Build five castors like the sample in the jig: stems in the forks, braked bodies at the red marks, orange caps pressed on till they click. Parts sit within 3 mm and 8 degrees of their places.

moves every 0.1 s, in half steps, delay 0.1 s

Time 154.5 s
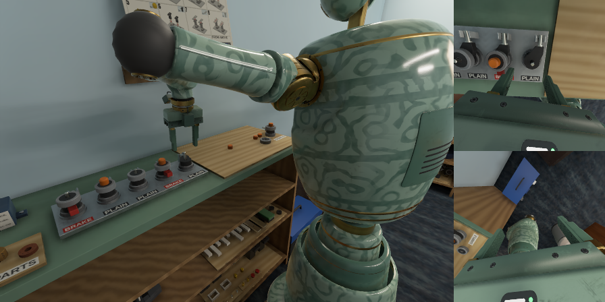C524 R629552519500600500599500511110e694506488 L463568414494600508584501554062e465499339

L580510563e462680597
L577512566500498497500e480646619
L581510572499500499500
L583512569
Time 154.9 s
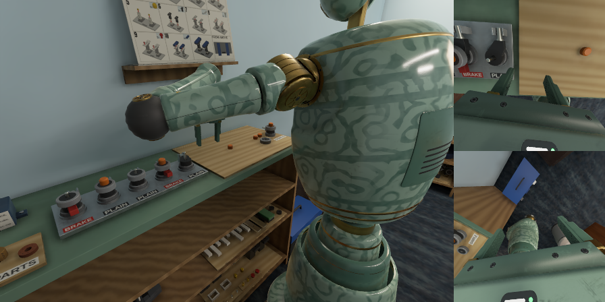C524 R629552519500600500599500512110e694506488 L481571428497600507584499554062e456532359

L580512566499500499500
L582512565497500497500
L582512565
L582514565
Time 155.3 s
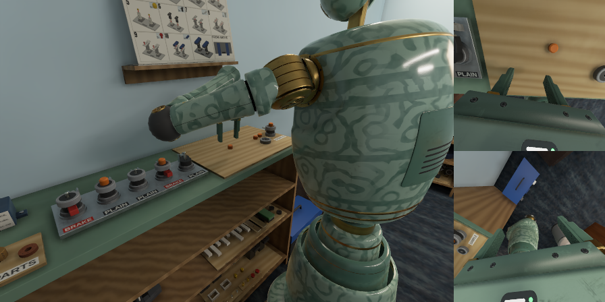C524 R629552519500600500599500511110e694506488 L499573443497600504585500553062e457541387

L582514565498498496500
L582512565
L580512566498500496500
L580514566
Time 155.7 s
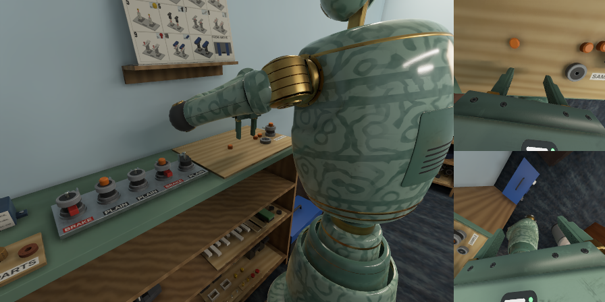C524 R629552519500600500599500511110e694506488 L517576457498600502584501554062e464542411

L582514565498500496500
L577514561
L556522545500498497500
L533528526
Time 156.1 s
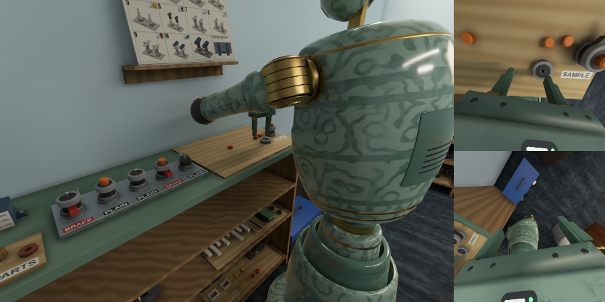C524 R629552519500600500599500511110e694506488 L535579471499600500585501553062e478542429

L515520510
hold
L500500500
hold
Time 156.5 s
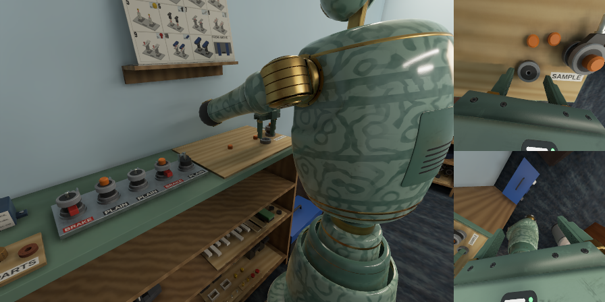C524 R629552519500600500599500511110e694506488 L539583475500600500584500554062e483545432

L499502499
L499516499
L497528497
L497528497e508530488
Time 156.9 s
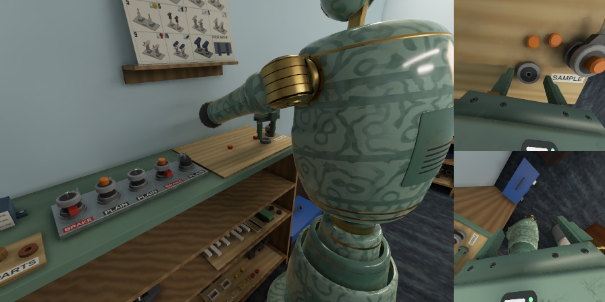C524 R629552519500600500599500511110e694506488 L539586475500600500584500554062e483547431

L499520499
L501510499
hold
hold
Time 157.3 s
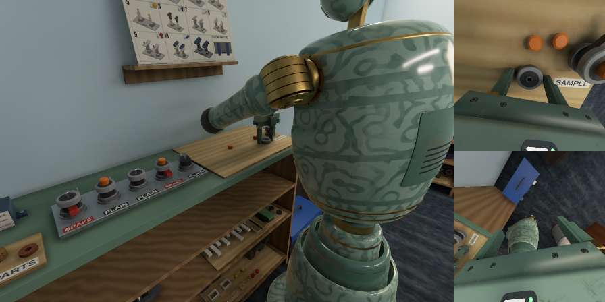C524 R629552519500600500599500511110e694506488 L539589475500600500584500554062e484551429

L500498500500500500460
L500500500500500500460
L499500499500500500460
L499500499500500500490
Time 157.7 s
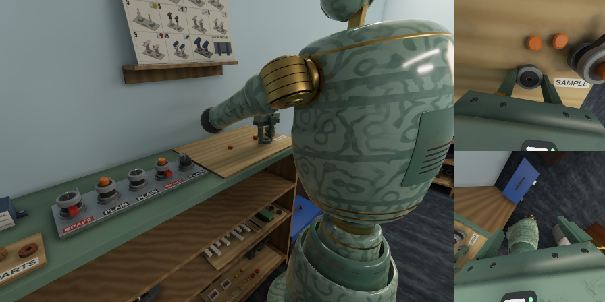C524 R629552519500600500599500511110e694506488 L539589475500600500584500554048e484551430

L500496500500500500490
L499474499500500500490
L491450492
L463448472
L436458451e439468454
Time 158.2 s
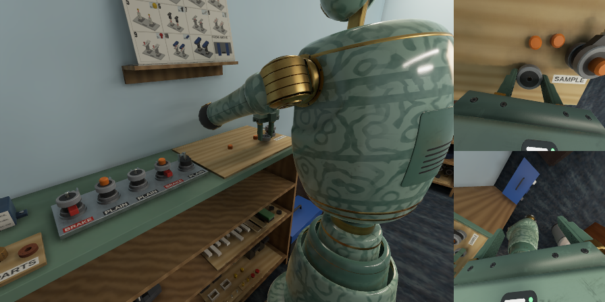C524 R629552519500600500599500511110e694506488 L538584474500600501584500554048e481546431

L422466441e433476434
L417468437e433474424
L416470435e439472416
L416470435e444474410
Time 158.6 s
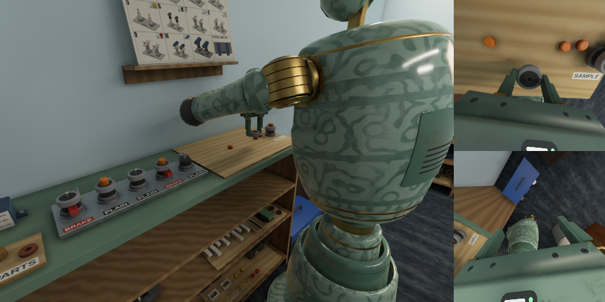C524 R629552519500600500599500511110e694506488 L522576463501600501584499554048e467540417

L416472435e452476404
L413478436e460476397
L413482436e468478391
L413486433e479480388
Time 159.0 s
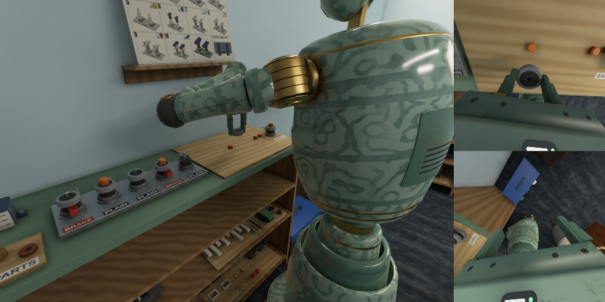C524 R629552519500600500599500511110e694506488 L503570449501600501584499554048e457535396

L413492433e489480386
L411498431
L411500431
L411500434499500501500
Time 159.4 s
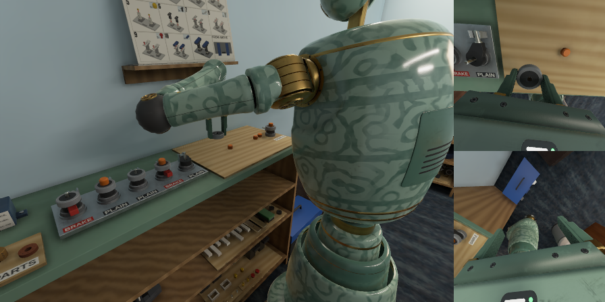C524 R629552519500600500599500511110e694506488 L484568435501600501584499554048e454530370

L411500434
L416502435
L433510449
L454516464499502501500
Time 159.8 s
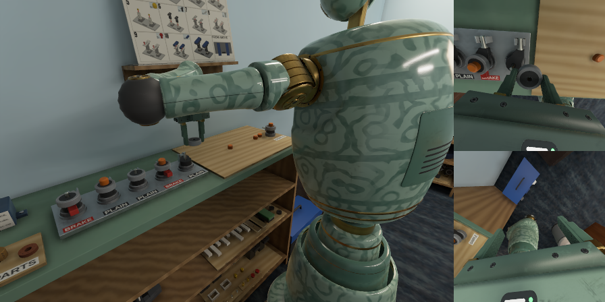C524 R629552519500600500599500511110e694506488 L465569421501600500584499554048e458517348

L476512482
hold
hold
hold
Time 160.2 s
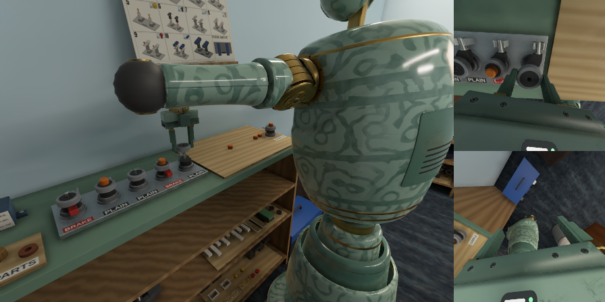C524 R629552519500600500599500511110e694506488 L459571416500600500585500553048e460512343

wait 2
L503500500
L504500501
hold
L500498500
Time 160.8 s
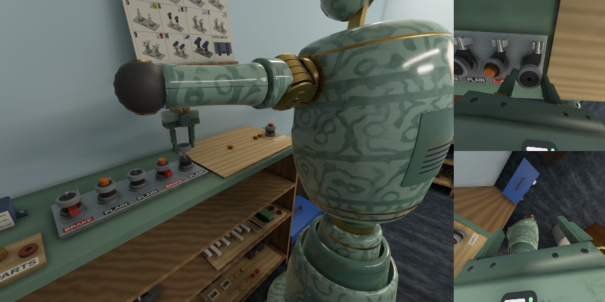C524 R629552519500600500599500511110e694506488 L459571416500600500585500553048e460512344

hold
hold
L503502497503500500500
L505504494
L504504496
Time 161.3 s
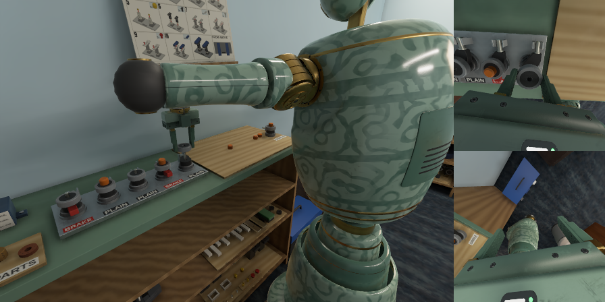C524 R629552519500600500599500511110e694506488 L459572416500600501585499553048e460512343

L501506499
L500512500
L501520499
L501526499501500501500
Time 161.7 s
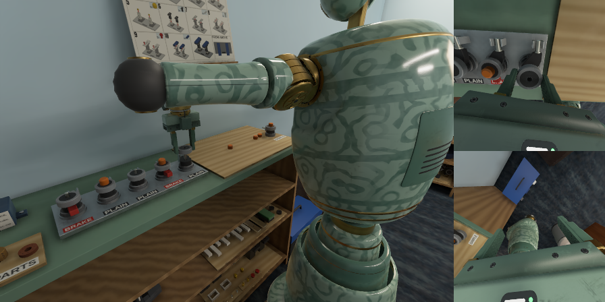C524 R629552519500600500599500511110e694506488 L460574416500600501585499553048e460511343

L501530499
L501526499
L500518500500500500514
L500508500
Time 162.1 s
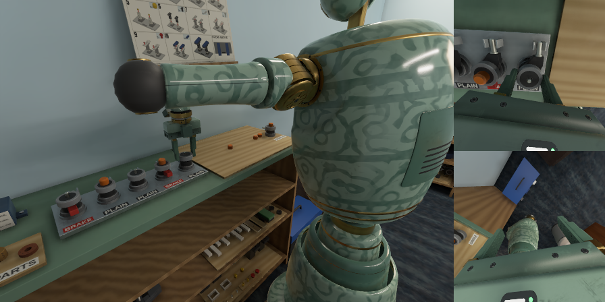C524 R629552519500600500599500511110e694506488 L460580416500600502585499553048e460512343

hold
hold
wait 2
L500470500
L504444504500500500474
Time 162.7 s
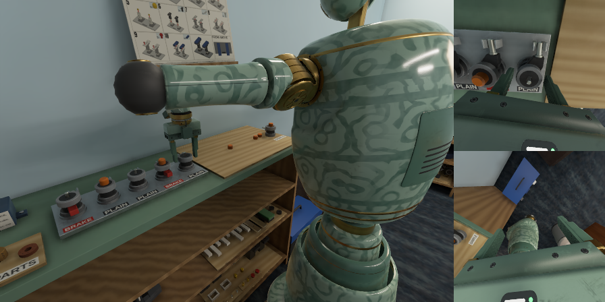C524 R629552519500600500599500511110e694506488 L460580416500600501585499553062e460513343

L524446527
L545462551
L559482569
L570496578
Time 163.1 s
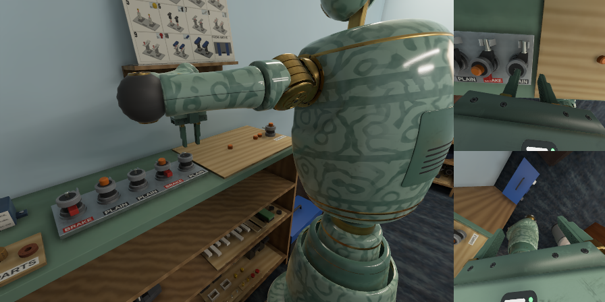C524 R629552519500600500599500511110e694506488 L466570423500600501585500553036e458517348

L571506582
L573514581499500499500
L571522580
L570526578
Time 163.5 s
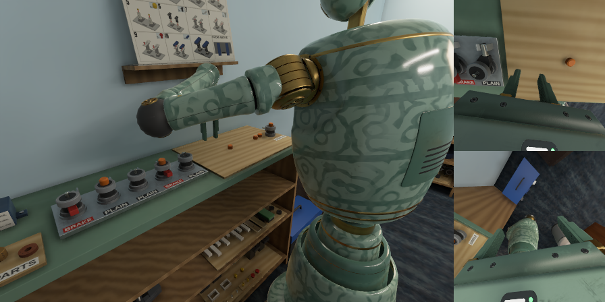C524 R629552519500600500599500511110e694506488 L482572441500600500585500553036e454533373

L569532575
L565536571
L548540551
L530538529500498500500
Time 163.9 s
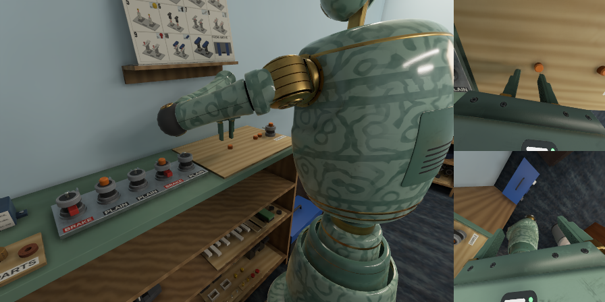C524 R629552519500600500599500511110e694506488 L496579457500600500585500553036e458541395

L513524512
L503508503
hold
hold
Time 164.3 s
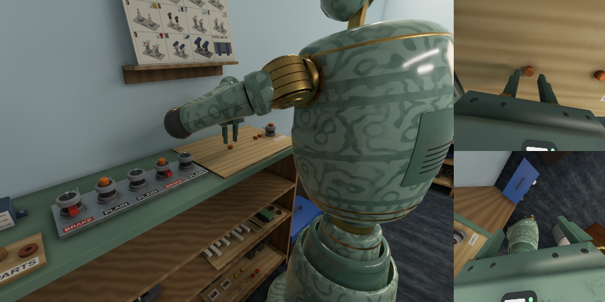C524 R629552519500600500599500511110e694506488 L499583460500600499584500554036e461545400

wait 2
L499500499
hold
L499498499
hold
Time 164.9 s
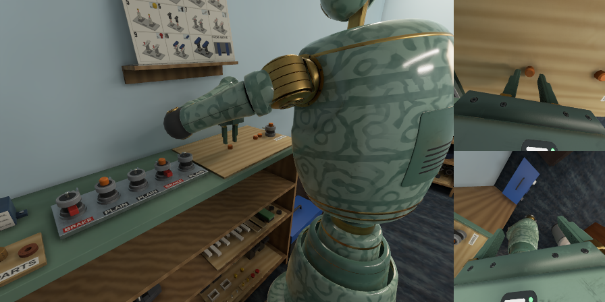C524 R629552519500600500599500511110e694506488 L499583460500600500584500554036e461545400

hold
L501516499e507520495
L501530499
L500528500
L500520500
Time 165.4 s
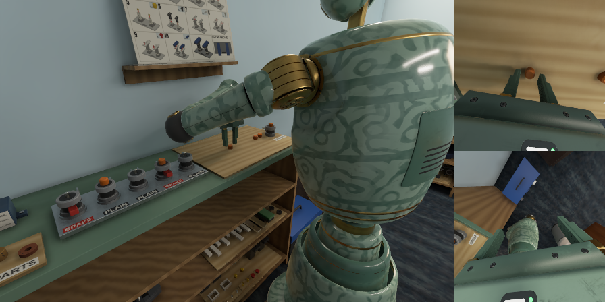C524 R629552519500600500599500511110e694506488 L499586460500600500584500554036e462548399

hold
L501502499
hold
L500500500500500500464
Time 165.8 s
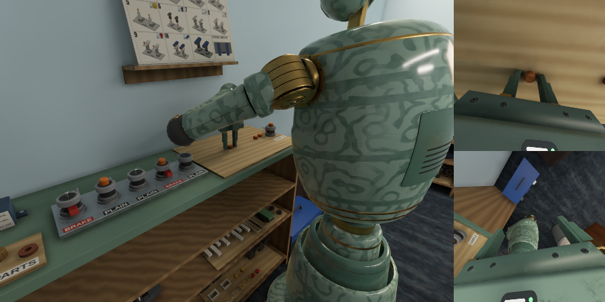C524 R629552519500600500599500511110e694506488 L499589460500600500584500554036e463550398

hold
hold
hold
L500484497
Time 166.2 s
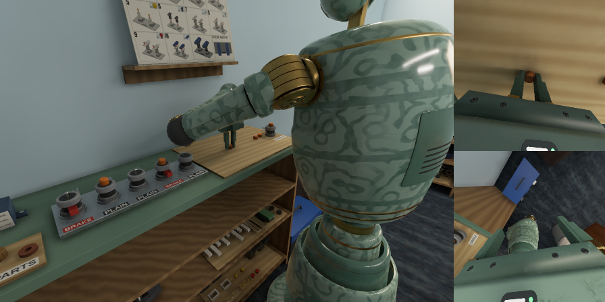C524 R629552519500600500599500511110e694506488 L499589460500600499584500554020e463550398

L498460496
L482452481
L455460454500500500500e473470446
L435468434e474474415
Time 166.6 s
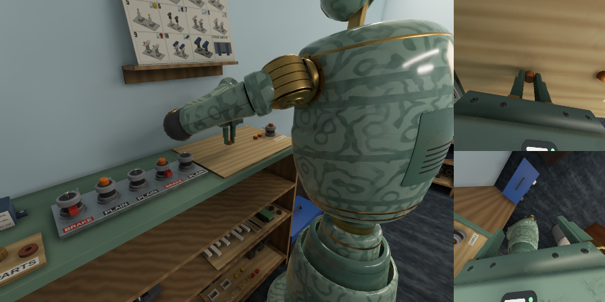C524 R629552519500600500599500511110e694506488 L497583458500600500584500554020e460545397

L429476426e477470402
L428478425e483464399
L425480425e489460399
L425478425e496452400
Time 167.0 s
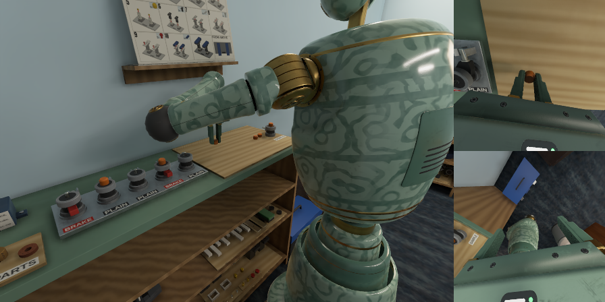C524 R629552519500600500599500511110e694506488 L482577443500600500584500554020e455538377

L428478425
L428478425
L428478425
L426480423
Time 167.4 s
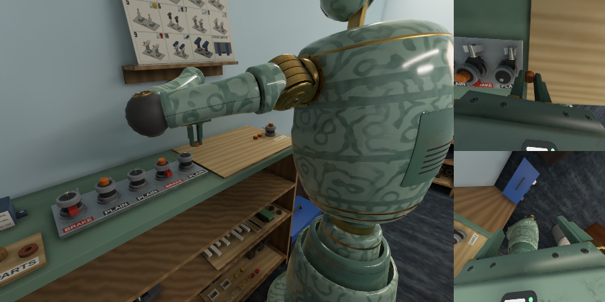C524 R629552519500600500599500511110e694506488 L466573427500600500584500554020e456525355

L425482425
L425484425
L426486423
L426490423
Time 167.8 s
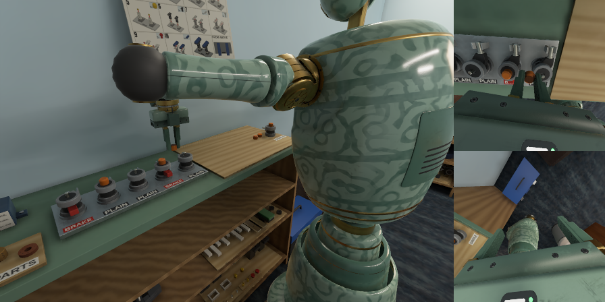C524 R629552519500600500599500511110e694506488 L449569410500600500584500554020e463504340

L428496422
L428498422e520486478
L425498422
L426500423
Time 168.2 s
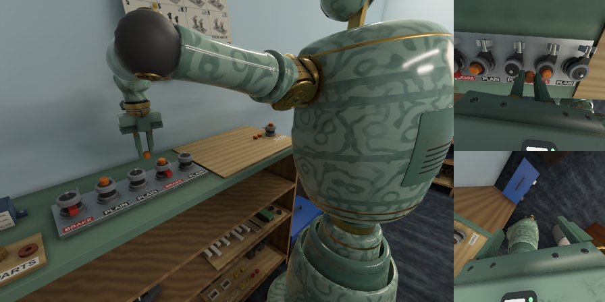C524 R629552519500600500599500511110e694506488 L433568394500600501584500554020e469496333

L426502423
L428502425
L428500425
L426500426499500499500
